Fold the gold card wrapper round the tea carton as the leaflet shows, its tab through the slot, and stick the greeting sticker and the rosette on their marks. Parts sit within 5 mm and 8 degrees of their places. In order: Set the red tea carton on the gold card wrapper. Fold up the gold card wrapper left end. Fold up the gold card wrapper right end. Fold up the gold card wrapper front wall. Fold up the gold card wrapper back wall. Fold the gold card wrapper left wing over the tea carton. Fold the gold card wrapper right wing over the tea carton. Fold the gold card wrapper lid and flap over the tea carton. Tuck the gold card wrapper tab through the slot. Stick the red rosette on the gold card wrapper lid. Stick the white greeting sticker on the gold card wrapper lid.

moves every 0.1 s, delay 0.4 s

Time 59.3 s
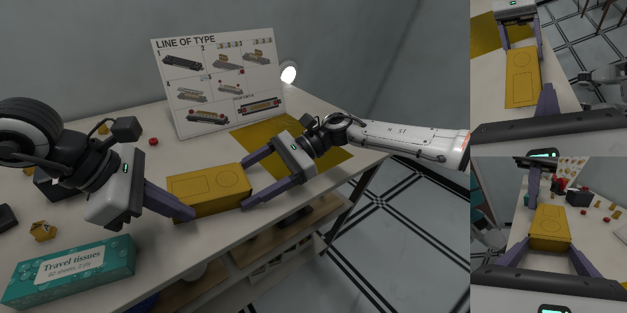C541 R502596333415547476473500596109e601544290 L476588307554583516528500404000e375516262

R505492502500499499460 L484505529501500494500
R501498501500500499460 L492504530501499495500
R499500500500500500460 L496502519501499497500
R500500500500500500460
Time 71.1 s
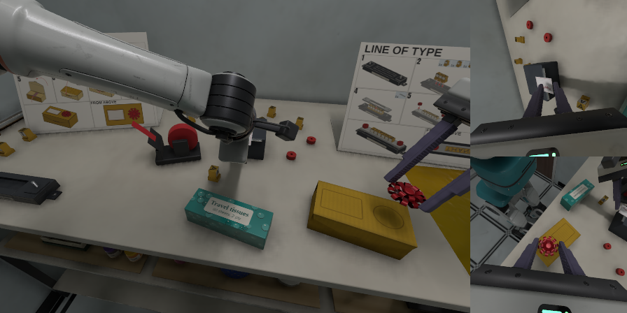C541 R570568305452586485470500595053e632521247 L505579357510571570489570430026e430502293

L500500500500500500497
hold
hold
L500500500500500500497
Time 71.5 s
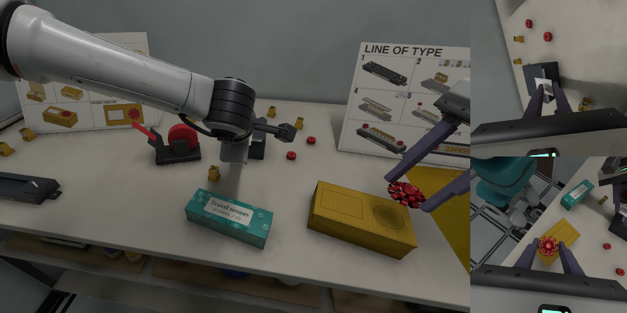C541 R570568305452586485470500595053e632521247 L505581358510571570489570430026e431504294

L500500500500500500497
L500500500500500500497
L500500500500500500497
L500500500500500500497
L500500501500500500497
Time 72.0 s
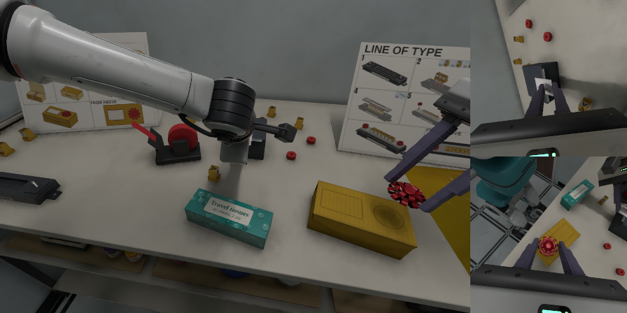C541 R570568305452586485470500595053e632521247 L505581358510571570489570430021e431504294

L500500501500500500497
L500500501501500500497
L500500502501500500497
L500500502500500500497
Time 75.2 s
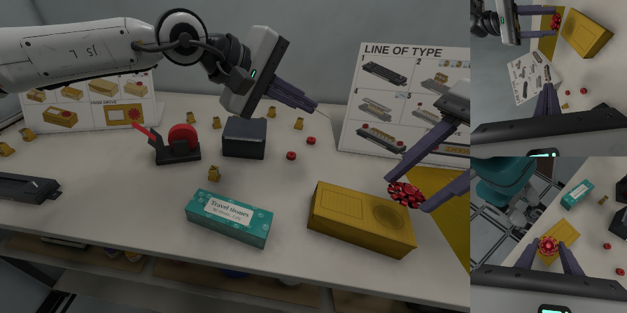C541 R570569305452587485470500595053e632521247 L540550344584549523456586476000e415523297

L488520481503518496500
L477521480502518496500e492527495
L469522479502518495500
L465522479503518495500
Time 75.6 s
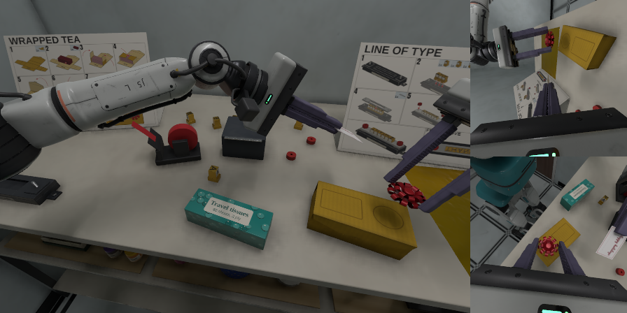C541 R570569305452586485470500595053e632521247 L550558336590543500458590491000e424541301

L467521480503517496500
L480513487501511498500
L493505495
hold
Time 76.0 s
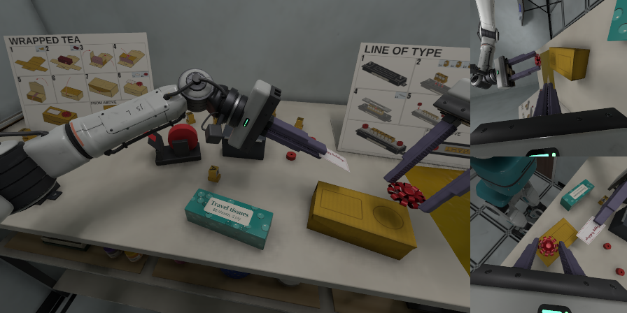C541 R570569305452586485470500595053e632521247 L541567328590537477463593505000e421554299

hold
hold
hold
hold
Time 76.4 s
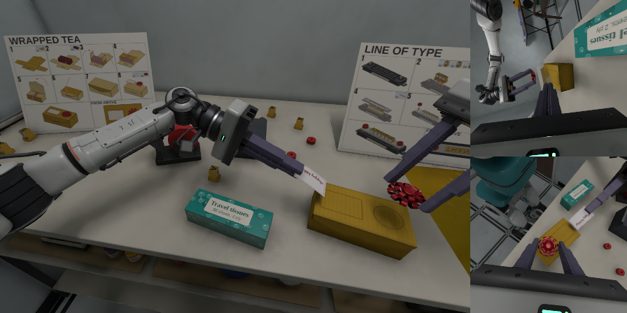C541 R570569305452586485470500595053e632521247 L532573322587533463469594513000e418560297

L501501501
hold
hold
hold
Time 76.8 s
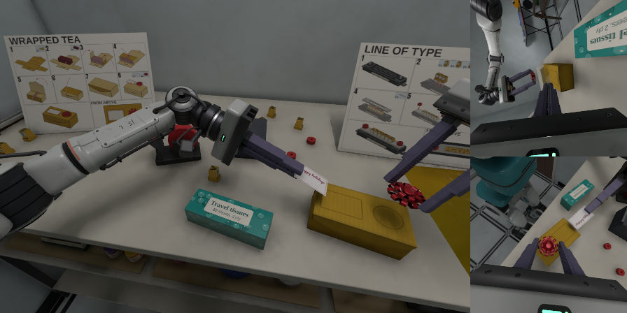C541 R570569305452586484470500595053e632521247 L532573322587534463469594513000e418560297

R501516501
R502531501
R501533501
R500526501
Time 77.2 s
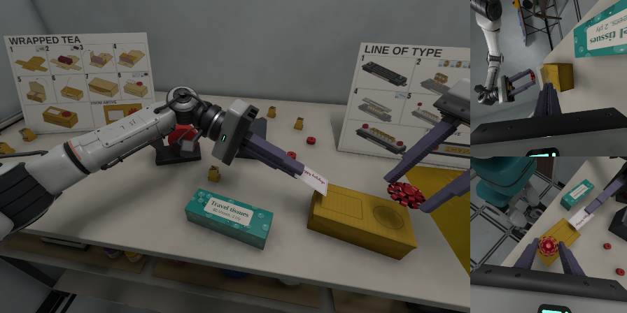C541 R570569305452586485470500595053e632521247 L532573322587534463469594513000e418560297

R500518500
R501512500
R501507500
L500500500
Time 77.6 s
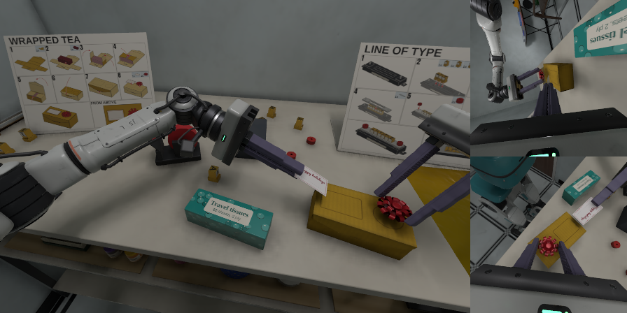C541 R570580305452586484470500595053e632524247 L532573322587534463468594513000e418560297

hold
hold
R500504500500500499520
hold
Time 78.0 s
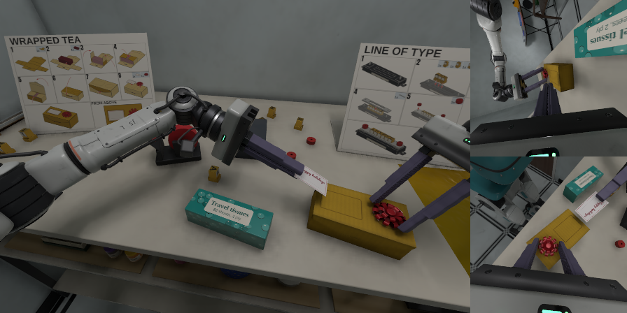C541 R570584305452586485470500595053e633526247 L532573322587534463469594513000e419560297

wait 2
R500502500
hold
R501493500
R501477500
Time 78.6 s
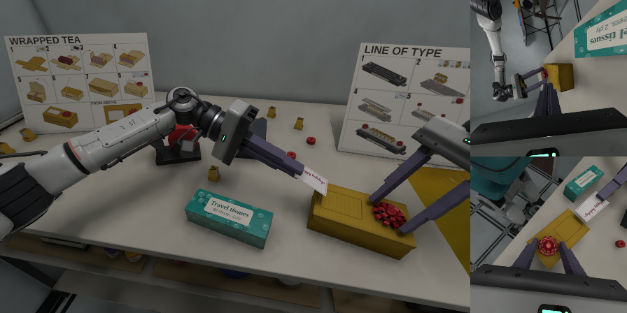C541 R570584305452587484469500595067e633526247 L532573322587534463469594513000e418560297

R498469502501496499460e495486506 L507502497
R495476505502489497460e490480515 L520505491
R492487510503485495460 L529508488
R489496516504484494500 L532510488
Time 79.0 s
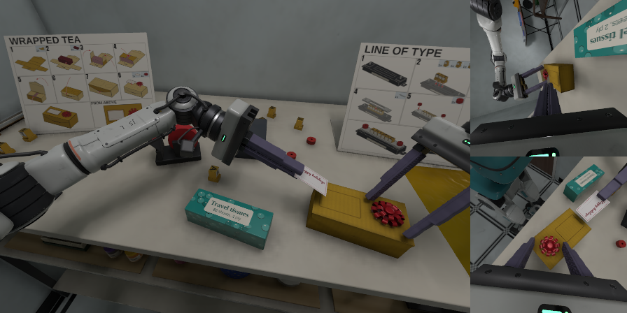C541 R570584305452587485469500595073e633526247 L532573322587534463469594513000e418560297

R486500519504484494460 L526512490
R484501520504483494460 L518515493
R484501520504483494468 L509513496
R485501520504484494500 L503506498
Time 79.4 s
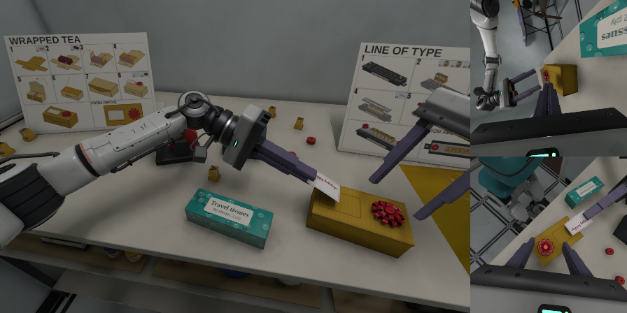C541 R568573307458589481457499590069e629518253 L540575319586534463469594513000e423561298

R488501515504488496500
R494501507502494498500 L500500500
hold
hold
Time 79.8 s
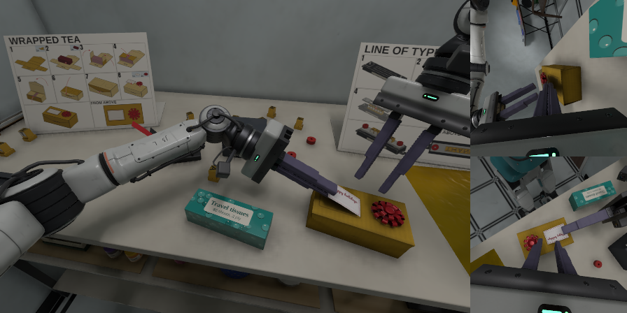C541 R562574316473593477435500576033e619512267 L548580315587534463469594513000e428564298

hold
hold
hold
R495507484e507499491 L498502501
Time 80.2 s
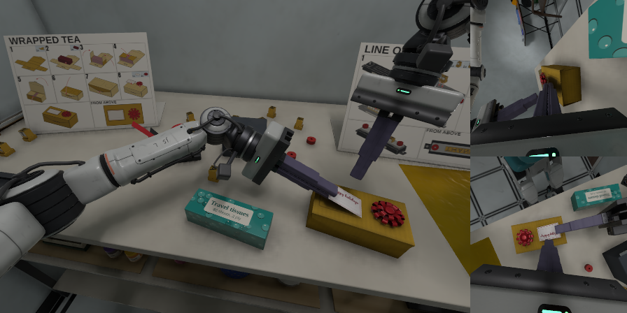C541 R559574320479595477426500568000e613510272 L548581315587534463468594513000e428564298

R490515470e513501486 L497504503
R491520475e511505490 L497504503
R495523488 L497504502501499500500
R499521496
R500514498 L499501500
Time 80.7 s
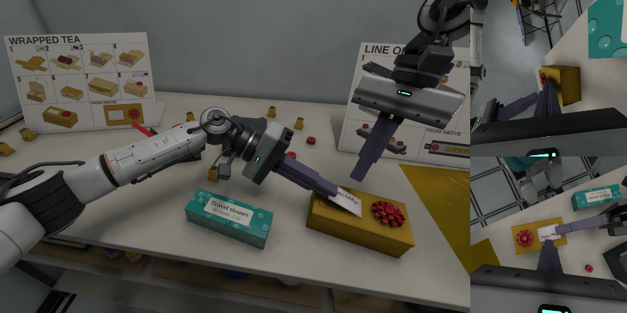C541 R558575317479595477427500568000e614510271 L548581315587534463468594513000e428564298

R500507499
L500500500500500500515
L500499500
L501497500
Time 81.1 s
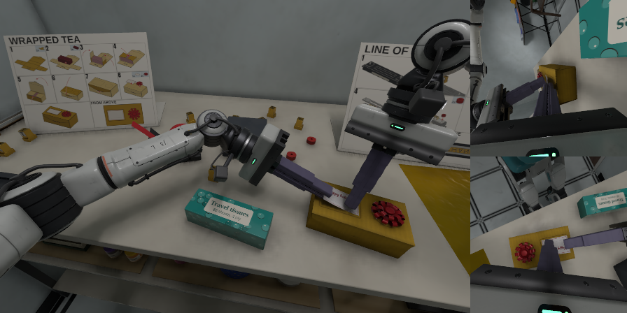C541 R555584310479595477427500568000e618513268 L547583316587534464468594513000e427565297

hold
hold
hold
L499501501
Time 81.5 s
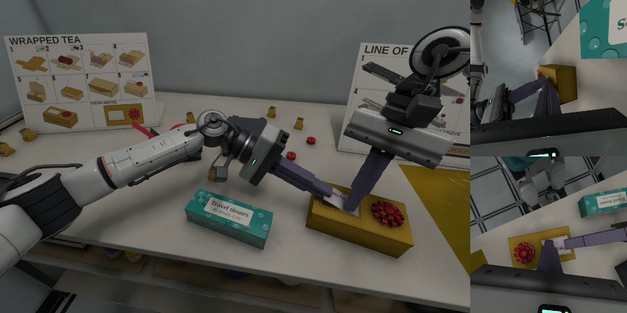C541 R555585310479595478427500568000e618513269 L547582316587534465468594514000e427565297

L492500504
R500503500 L483497507
R497498501 L477490510e485491500
R494492503 L474482511
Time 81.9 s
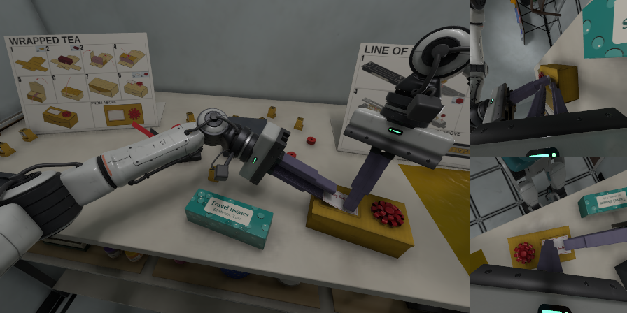C541 R555585310479595478427500568000e618513269 L547582316587534465469594513015e427565298

R489493505 L471477513
R486499505 L471475512
R491506504 L482483508
R497509501
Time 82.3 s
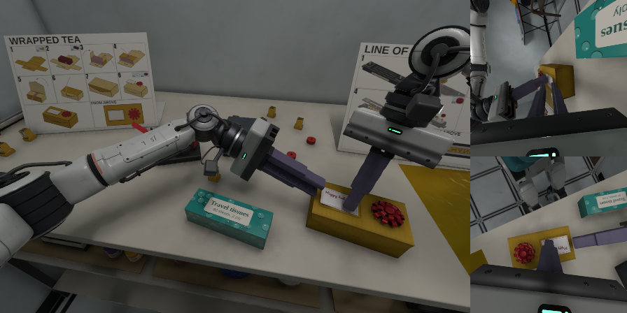C541 R555585310479595477427500568000e617513269 L541580319587534465468594513015e423563297

R500507500 L500500500
R501504500
hold
R500503500
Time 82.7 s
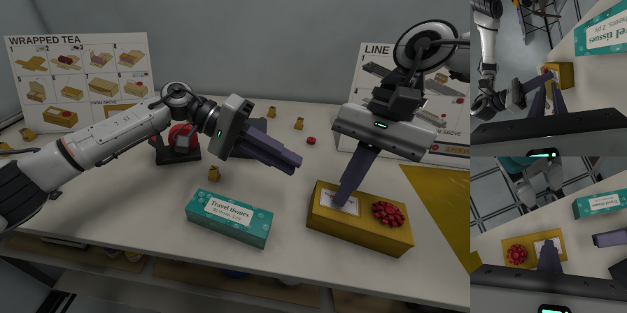C541 R550584312479595477427500568000e615512272 L530571324587534465468594513015e417559297

R497497501
R494492503
R489493505e491492505
R487499505
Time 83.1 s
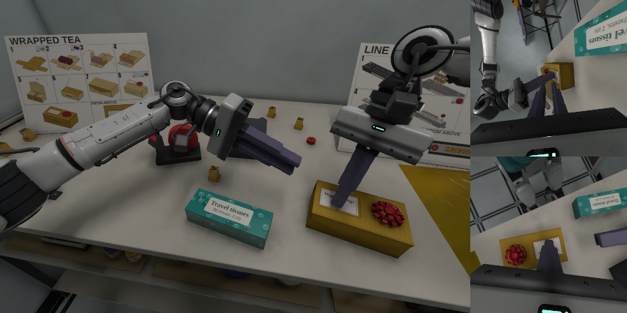C541 R550585312479595477427500568000e615513272 L530570324587534464468594513015e417559297

R491506504
R497510501
R500508500
hold
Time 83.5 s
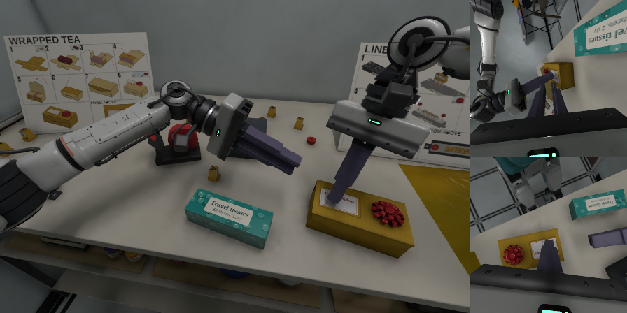C541 R547583313479595477427500568000e612511274 L530570324587534464468594513015e417559297

hold
hold
hold
R503486501500500500540 L500493501500500500540
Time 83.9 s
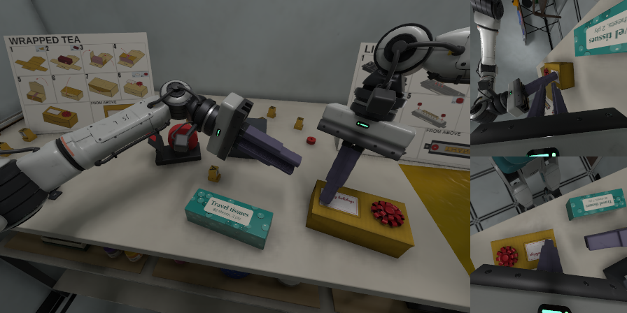C541 R545585315479595477427500568000e610511276 L530570324587534464468594513015e417559297

R507468503500500500540 L501486501500500500540
R515458507500500500540 L501482499500501500540
R523458511500500500540e500487492 L500483499500501500540
R526460513500500500540 L500483500500500500540
R525463512500500500540 L500484500500500500539
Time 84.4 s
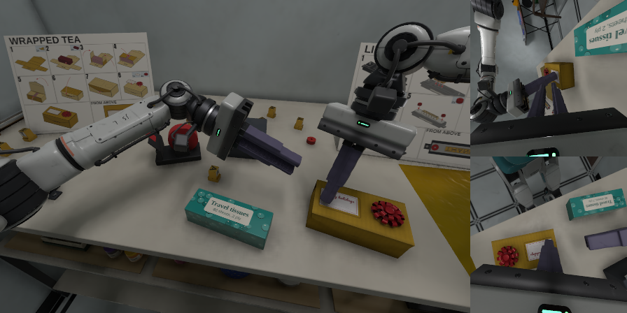C541 R546583315479595477427500568000e611511275 L530569324587534465468594513015e417558297

R515477507500500500527 L500490500
R505493503
hold
hold
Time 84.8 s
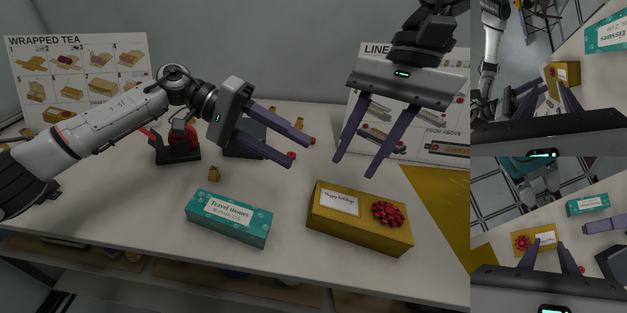C541 R554564319479595478427499568053e611506272 L530562324587534464468594514055e417554298

hold
hold
hold
hold
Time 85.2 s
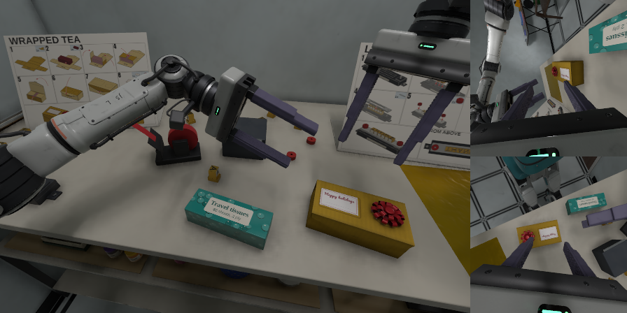C541 R558559321478595478427499568080e610505272 L530559324587534464468594514080e418553298

hold
hold
hold
hold
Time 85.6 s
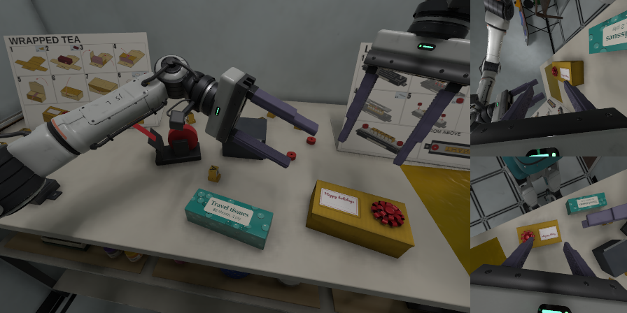C541 R558559321479595478427500568080e610505272 L530559324587534464468594514080e418553298

hold
hold
hold
hold
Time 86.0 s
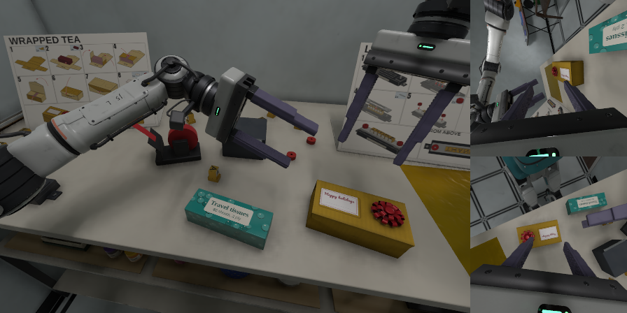C541 R558559321479595478427500568080e610505272 L530559324587534464468594514080e418553298

done
